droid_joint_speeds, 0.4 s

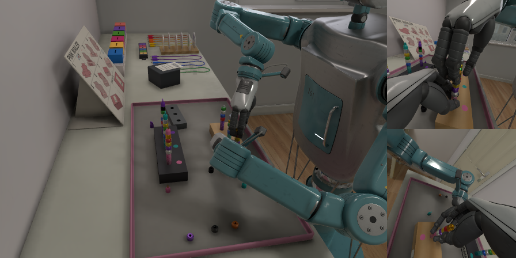R joints 114 14 -95 114 68 -61 57, 433 79 135, 0 -1 -100, 63 78 -1, 22, tips 15 29 124, 23 66 125, 6 66 125. L joints 51 31 -35 94 100 -85 -2, 437 82 64, -64 -38 -67, -50 87 -1, 6, tips 15 -37 124, 24 -56 125, 6 -59 125. Torso joints 206. Base. Camera 686 693 547, -17 -83 -54, -98 18 3

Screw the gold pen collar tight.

[-0.32, 0.03, 0.29, -0.58, 1.27, 0.11, -2.69, 0.79, 0.000, 0.004, 0.000, 0.000, -0.006, 0.000, 0.000, -0.007, 0.000, 0.00, 0.00, 0.00, 0.01, 0.00, 0.00, 0.01, 1.00, 0.000, 0.000, 0.000, 0.000, 0.000, 0.000, 0.000, 0.000, 0.000, -0.002, 0.000, 0.000, 0.000]
